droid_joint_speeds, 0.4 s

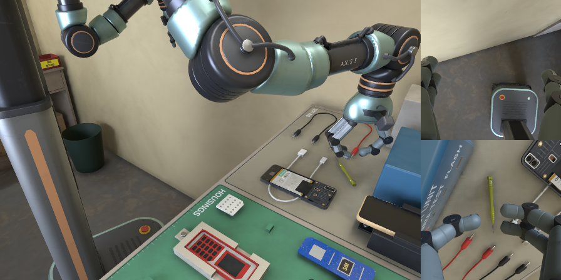R joints 12 35 79 35 -94 -152, 470 -474 55, 0 0 -100, -83 55 0, 22, tips 0 -20 129, 12 19 131, -12 19 131. L joints -4 2 129 1 -103 91, 440 242 161, 37 0 -93, 0 -100 0, 126, tips 0 75 145, 12 -74 147, -12 -74 147. Torso joints 794. Base. Camera -73 -733 398, 47 72 -51, 84 -54 0

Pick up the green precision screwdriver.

[0.01, -0.13, -0.29, -0.13, 0.25, -0.15, 0.83, 0.000, 0.000, 0.000, 0.000, 0.000, 0.000, 0.000, 0.000, 0.000, 0.00, 0.00, 0.00, 0.00, 0.00, 0.00, 0.00, 0.000, 0.000, 0.000, 0.000, 0.000, 0.000, 0.000, 0.000, 0.000, 0.000, 0.000, 0.000, 0.000]
